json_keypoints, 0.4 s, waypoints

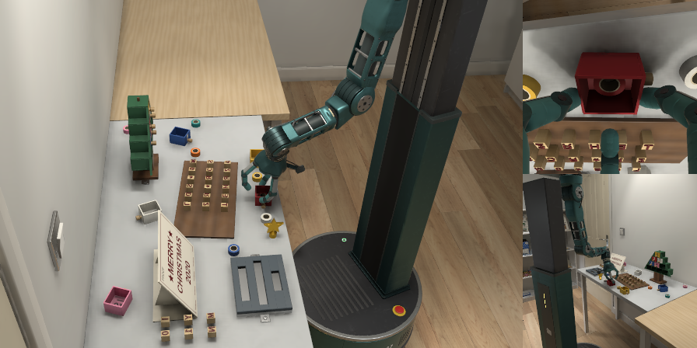R 410 -39 43, 31 -14 -94, 78 60 17, 51, tips 0 -38 152, 33 19 152, -22 12 149. Base. Camera 1008 1151 1228, -35 -68 -64, -90 43 4
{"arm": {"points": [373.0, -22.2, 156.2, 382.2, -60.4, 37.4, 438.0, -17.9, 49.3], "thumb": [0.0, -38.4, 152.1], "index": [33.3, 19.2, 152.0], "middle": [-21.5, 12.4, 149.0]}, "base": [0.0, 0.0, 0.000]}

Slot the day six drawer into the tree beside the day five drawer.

{"arm": {"points": [373.6, -22.7, 163.2, 389.3, -56.2, 45.8, 432.5, -23.3, 55.1], "thumb": [0.0, -27.0, 149.8], "index": [19.3, 11.2, 147.8], "middle": [-20.7, 11.6, 148.7]}}
